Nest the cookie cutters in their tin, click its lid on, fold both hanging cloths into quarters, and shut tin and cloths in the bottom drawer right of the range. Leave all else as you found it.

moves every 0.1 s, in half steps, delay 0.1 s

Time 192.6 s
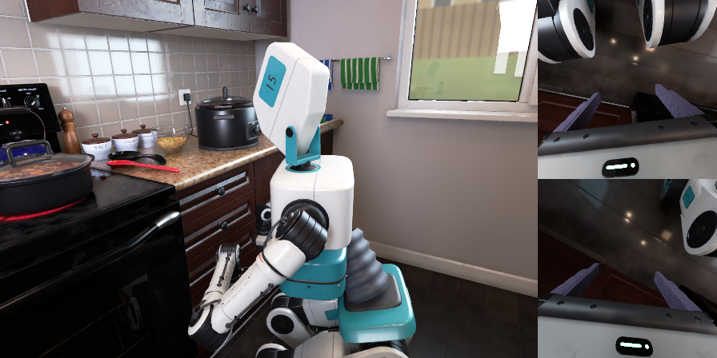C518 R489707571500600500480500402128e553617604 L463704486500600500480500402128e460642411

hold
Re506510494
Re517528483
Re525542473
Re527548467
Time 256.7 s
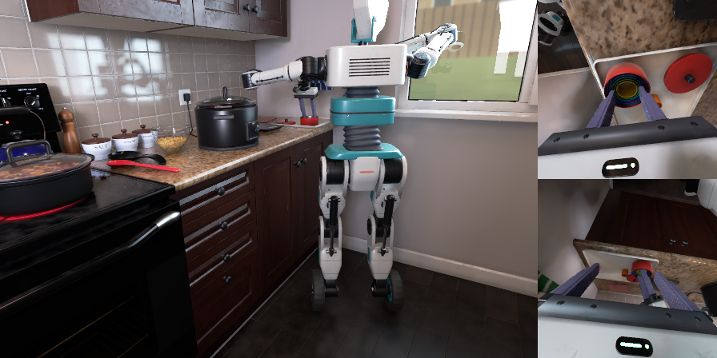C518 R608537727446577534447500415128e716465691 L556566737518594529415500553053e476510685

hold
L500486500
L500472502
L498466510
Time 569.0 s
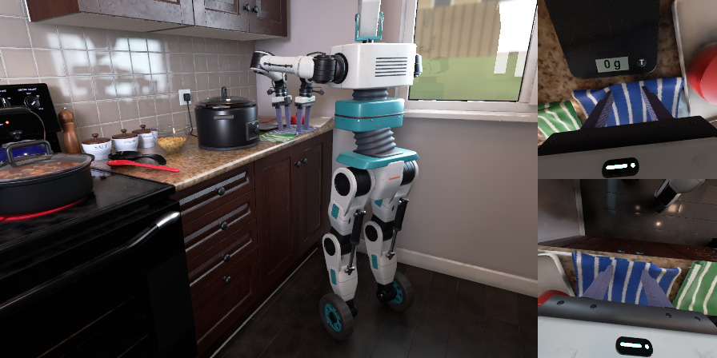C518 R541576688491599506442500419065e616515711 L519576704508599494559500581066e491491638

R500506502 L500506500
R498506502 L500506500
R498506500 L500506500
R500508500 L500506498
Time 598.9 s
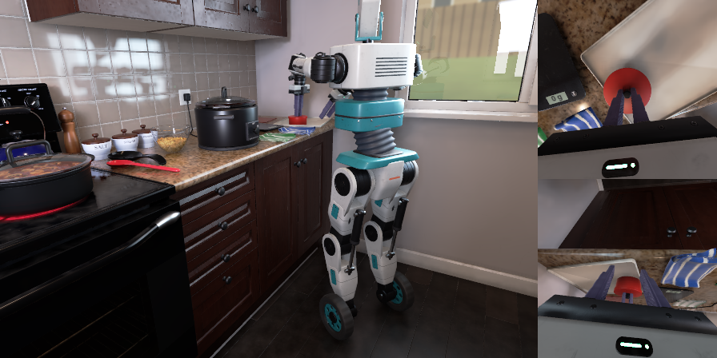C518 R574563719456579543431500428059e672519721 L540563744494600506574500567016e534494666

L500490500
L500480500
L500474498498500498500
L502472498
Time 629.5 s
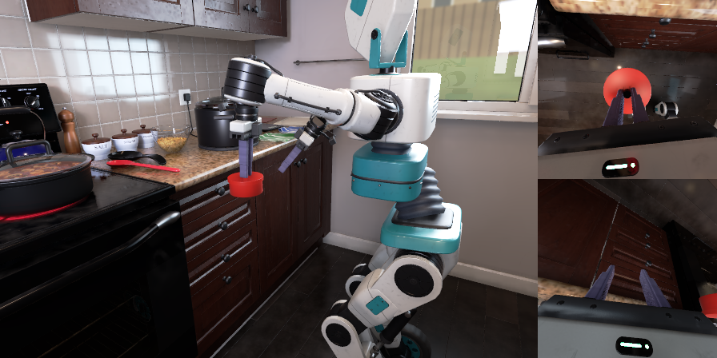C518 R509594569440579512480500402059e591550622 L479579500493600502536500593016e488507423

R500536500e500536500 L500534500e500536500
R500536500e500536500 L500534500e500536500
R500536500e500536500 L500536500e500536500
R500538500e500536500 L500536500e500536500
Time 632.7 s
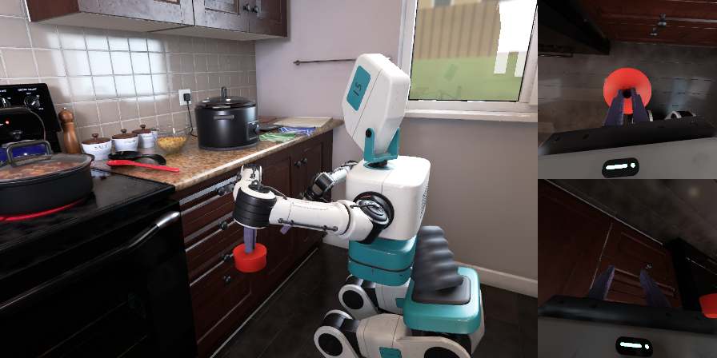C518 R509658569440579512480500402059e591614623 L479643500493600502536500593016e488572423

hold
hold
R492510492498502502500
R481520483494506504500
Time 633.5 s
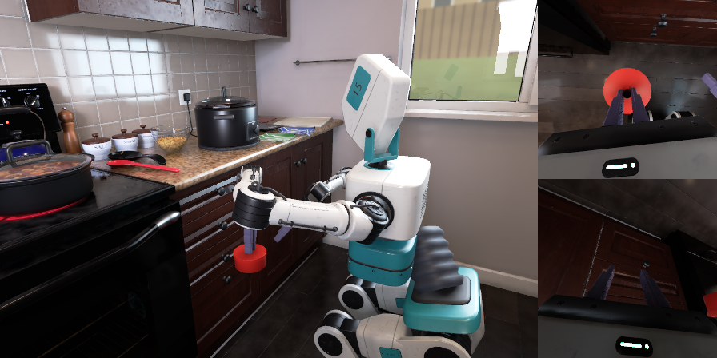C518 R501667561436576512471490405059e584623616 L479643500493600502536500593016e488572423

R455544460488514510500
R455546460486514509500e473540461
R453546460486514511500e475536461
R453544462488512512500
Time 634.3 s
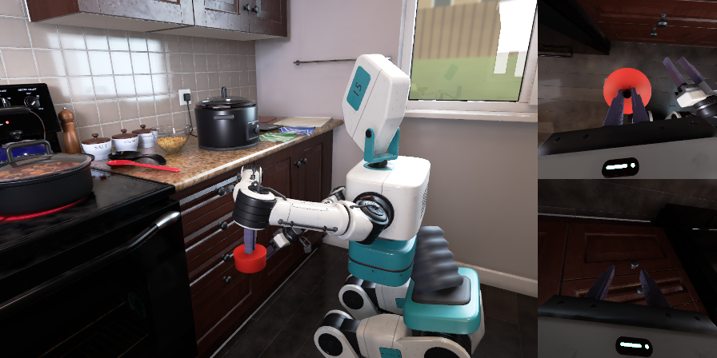C518 R480685547429570512456470415059e574638600 L479643500493600502536500593016e488572423

R438540496492510508500
R438538500492508508500e481510465
R442534502492506508500
R450528502494506508500
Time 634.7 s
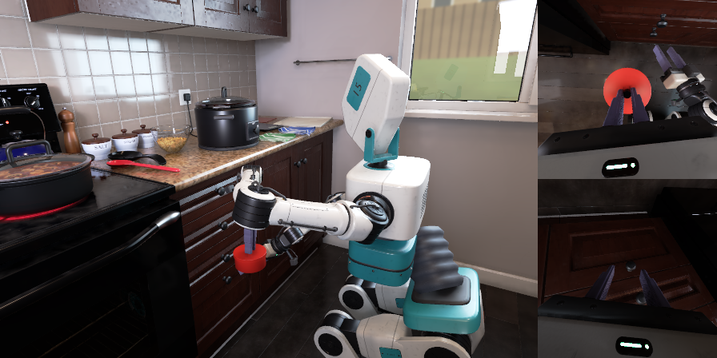C518 R465695547426566513452461421059e569642589 L479643500493600502536500593016e488572423

R464522503496504504500
R474514503498502504500
R486506501498502502500
hold
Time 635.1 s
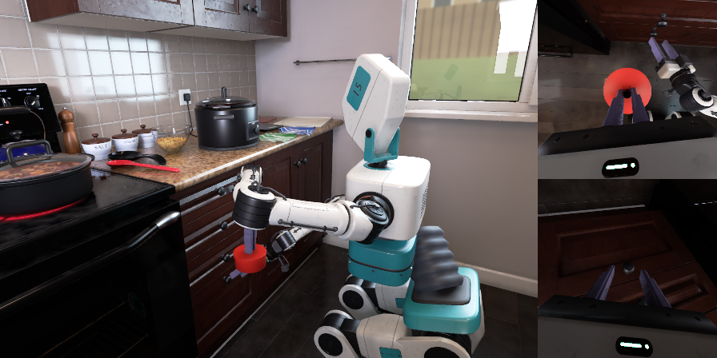C518 R459699547425564513451458424059e567644585 L479643500493600502536500593016e488572423

hold
hold
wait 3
R498500502
hold
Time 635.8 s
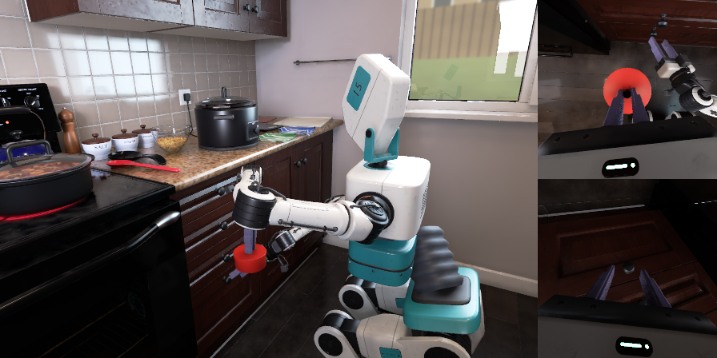C518 R459699547425564513451458424059e567644585 L479643500493600502536500593016e488572423

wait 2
R498500500 L498498498
R494504500 L496498496
R492506500 L494498494
R492506502 L494498494
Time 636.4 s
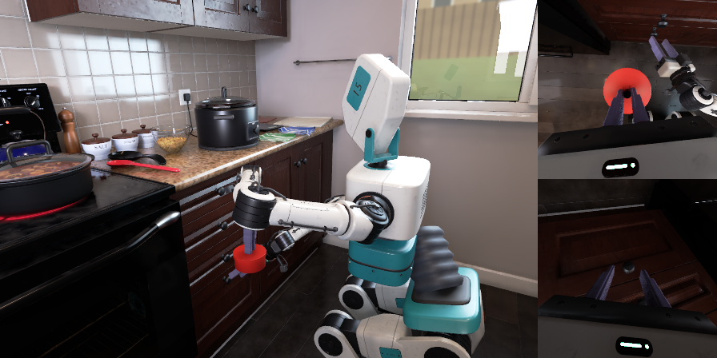C518 R458699547425564513451458424059e567644584 L478643499493600502536500593016e489572422

R492506502 L494498494
R492508502 L494500494
R490506502 L494500492
R490506500 L494498492
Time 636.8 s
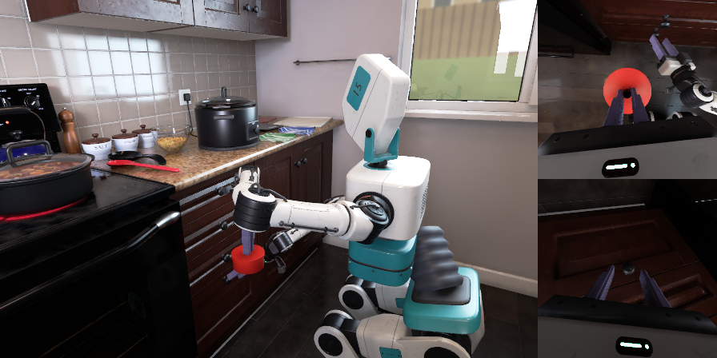C518 R456701547425564513451458424059e566644582 L477643498493600502536500593016e489573421

R492506500 L494498494
R492508502 L494498494
R492508502 L496498494
R492506502500500502500 L494498494
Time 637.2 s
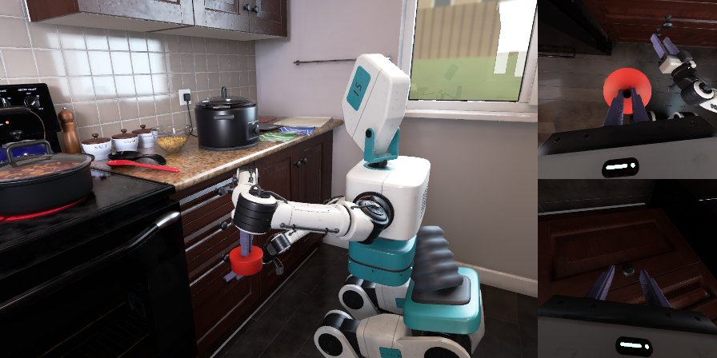C518 R454702548425564513451458424059e565644581 L476643496494600503536500593016e489573420

R492506502 L494498492
R490506500 L494500492
R490504500 L494500494
R492504502 L494498494
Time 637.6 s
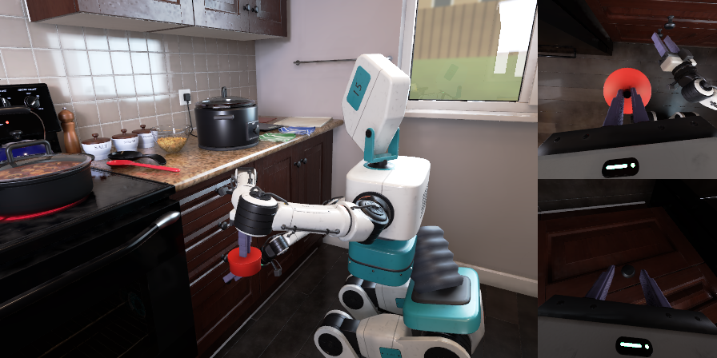C518 R452704548424564513451458424059e564644579 L474643495493600503536500593016e490574418

R492506502 L496498492
R492506502 L494498494
R490506502 L494498494
R490506502 L494498494
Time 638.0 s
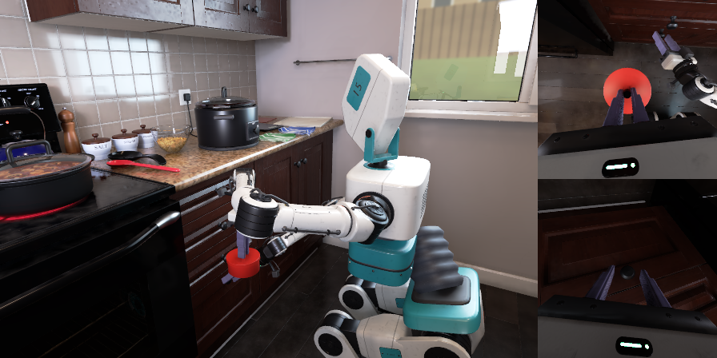C518 R450705548424564513451458424059e563643577 L473643493493600502536500593016e490574417

R492506502 L494498494
hold
hold
hold
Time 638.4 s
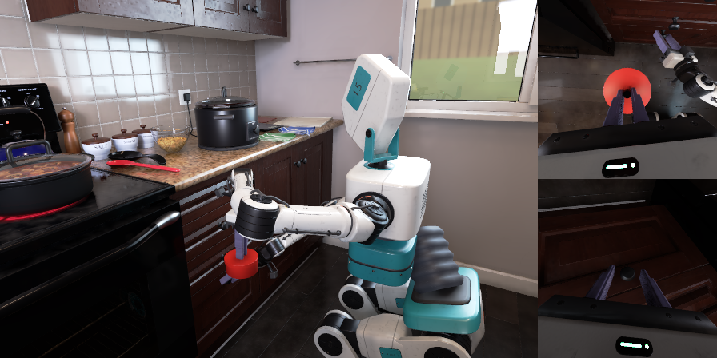C518 R449706548424564513451458424059e562643576 L472643492493600502536500593016e490575416

R500500500500500500460
R500500500500500500460
R500500500500500500460
hold
R500500500500500500460
R500500500500500500464
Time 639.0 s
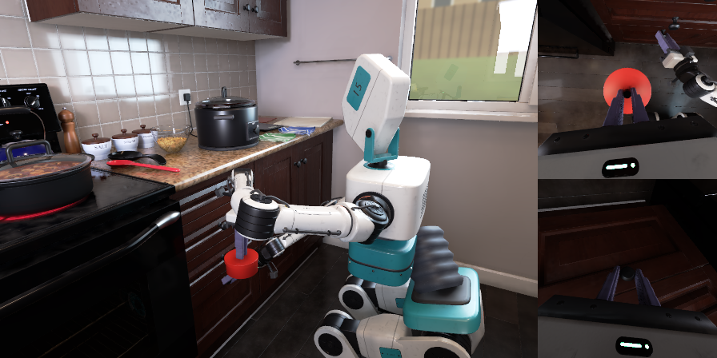C518 R449706548424564513451458424034e562643576 L472643492493600502536500593016e490575417

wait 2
R502500498
R510500494498498498500
R521502487496498496500
R533502479494496492500
R545502472492494490500
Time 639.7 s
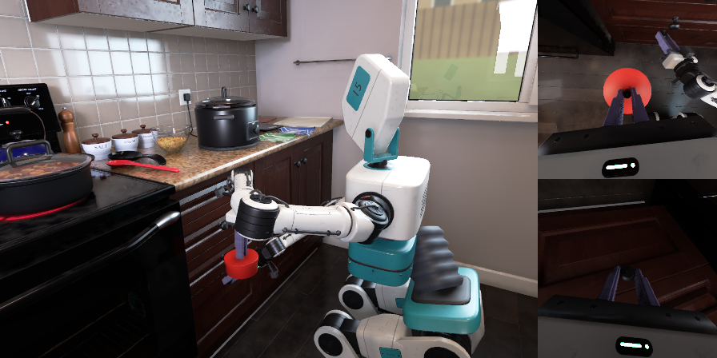C518 R450706547425565512451457424034e564644577 L472643492494600502536500593016e490575417

R551502468492494488500
R549502470492494488500
R545502472492494488500
R545502472492494488500
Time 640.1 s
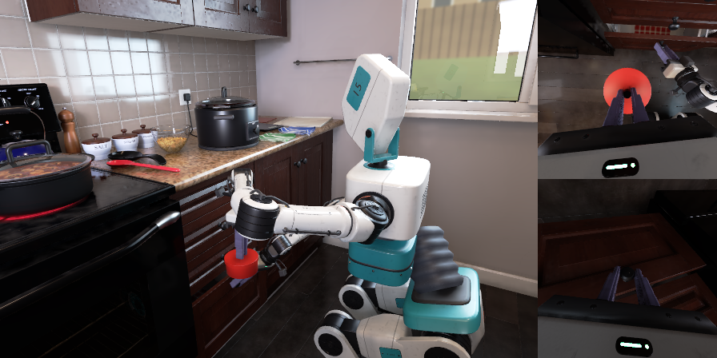C518 R460706541430571505451457424034e567645582 L472643492494600502536500593016e490575417

R547502472494494488500
R547502472494494488500
R547502472492494488500
R545502472492494488500
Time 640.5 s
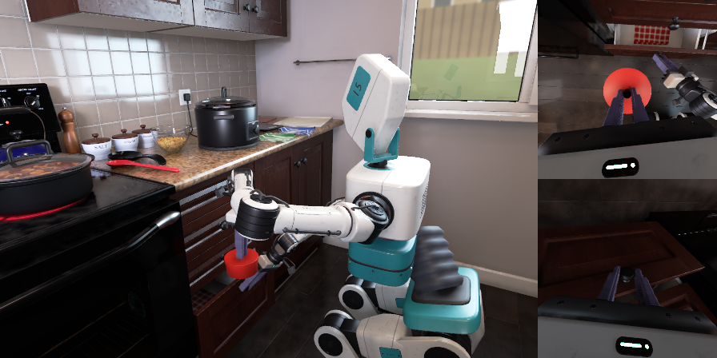C518 R469706535435576499451458424034e570647584 L472643492493600502536500593016e490575417

R547502472492494488500
R547502472492494488500
R547502472492494488500
R547502472492494488500
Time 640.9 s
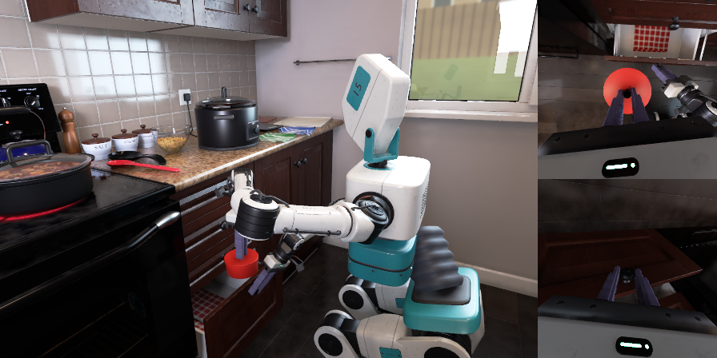C518 R480707528442581491451457424034e573648586 L472643492493600502536500593016e490575417

R547502472493492486500
R549502472493492486500
R547502472492494488500
R547502472492494488500
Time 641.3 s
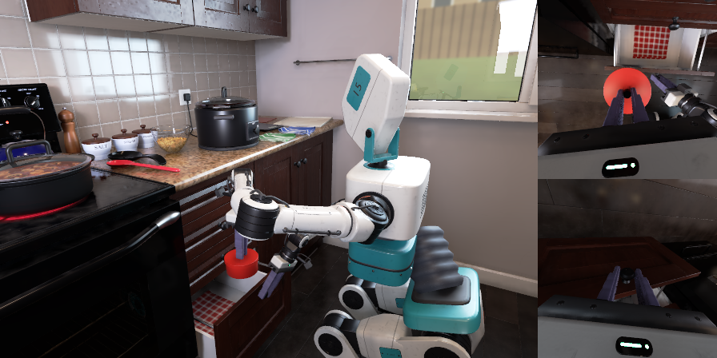C518 R490707521450585484451457424034e575649587 L472643492493600502536500593016e490575417

R543502476492494488500
R537502479494496490500
R529502485496496492500
R520502489
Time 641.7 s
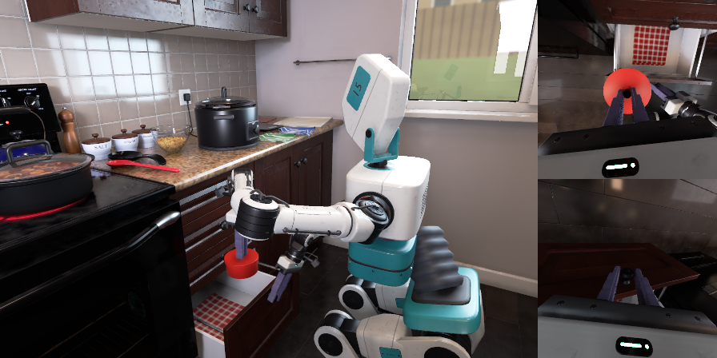C518 R498707516457588478451457424034e577651587 L472643492493600502536500593016e490575417

R512502494498498496500
hold
hold
hold
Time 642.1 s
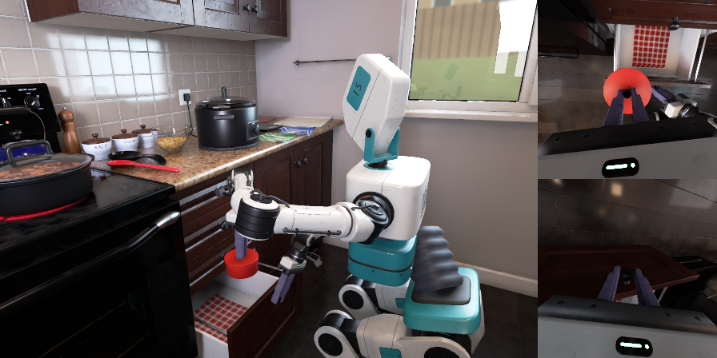C518 R500707515458588477451457424034e577651587 L472643492493600502536500593016e490575417

R504502500
R508502496
R512502494498498496500
R516502493
R514502493498498496500
R514502493498498494500
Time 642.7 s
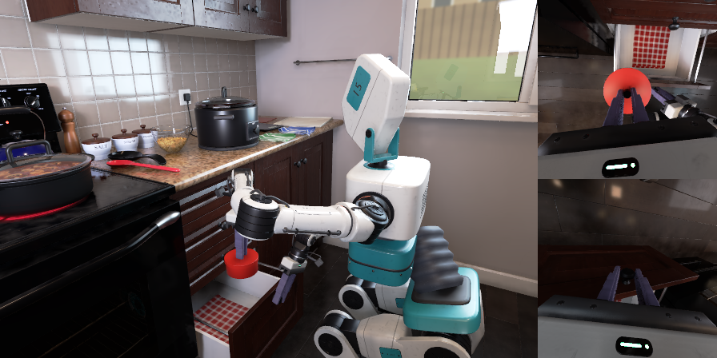C518 R501707514459588476451457424034e578651587 L472643492493600502536500593016e490575417

R514502495
R514502493
R514502495498498496500
R514502495
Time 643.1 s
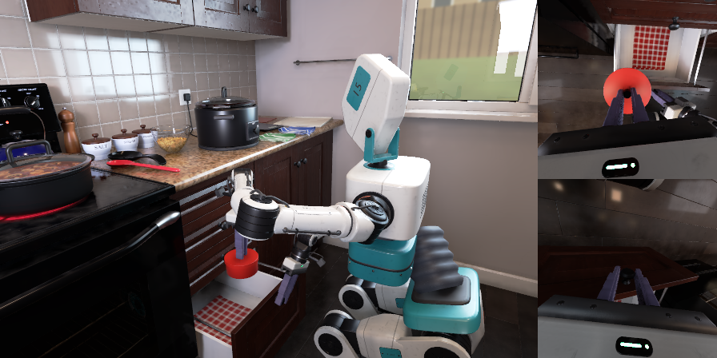C518 R504707512461589475451457424034e578652587 L472643492493600502536500593016e490575417

R514502495498498496500
R514502493498498494500
R514502493
R514502495500498496500
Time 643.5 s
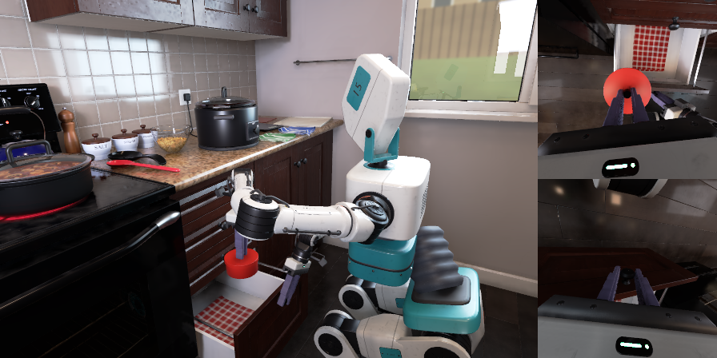C518 R506707511463589473451457424034e579652587 L472643492493600502536500593016e490575417

R514502493498498496500
R514502493498498494500
R514502493
R514502495498498496500
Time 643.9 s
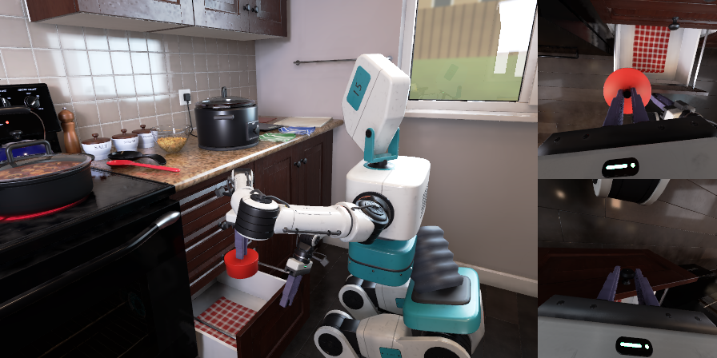C518 R508707509465589472451457424034e579653586 L472643492493600502536500593016e490575417

R514502495498498496500
R514502495
R514502493498498496500
R514502493498498494500
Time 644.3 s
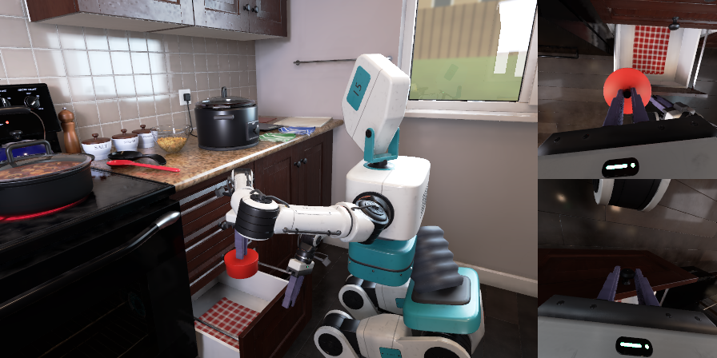C518 R510707508466590471451457424034e580653586 L472643492493600502536500593016e490575417

R514502495
R514502493498498496500
R514502493
R514502493498498494500
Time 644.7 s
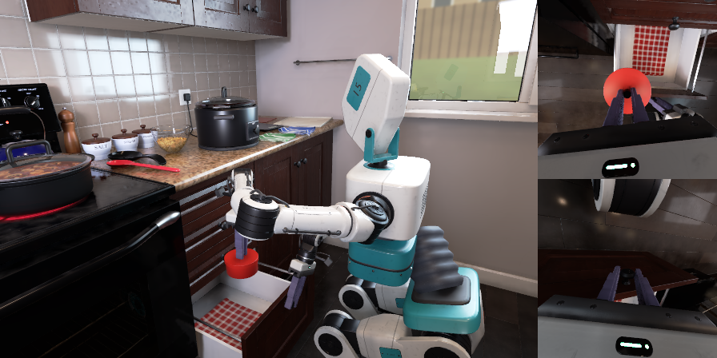C518 R513707507468590470451457424034e580653586 L472643492493600502536500593016e490575417

R514502493
R514502493498498496500
R514502493498498496500
R514502493
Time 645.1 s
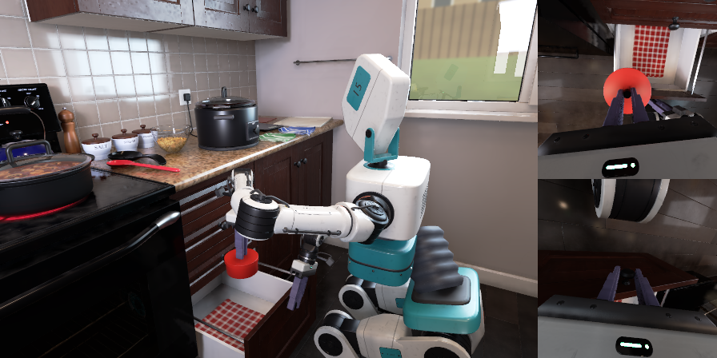C518 R515707505470590469451457424034e580654586 L472643492493600502536500593016e490575417

R514502493498498496500
R514502493498498494500
R514502495
R514502495498498496500
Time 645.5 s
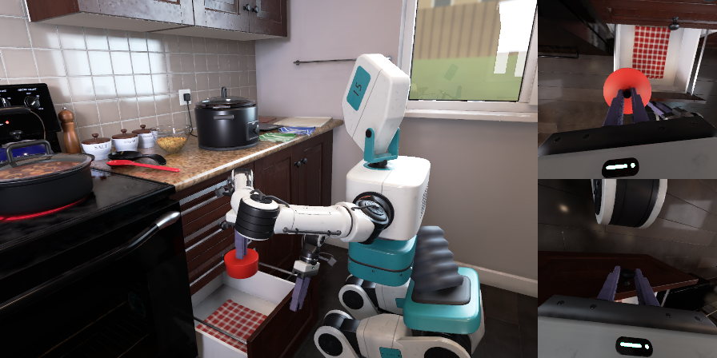C518 R517707504472590468451458424034e581654585 L472643492493600502536500593016e490575417

R514502495498498496500
R514502495498498496500
R514502495
R510502496500498496500
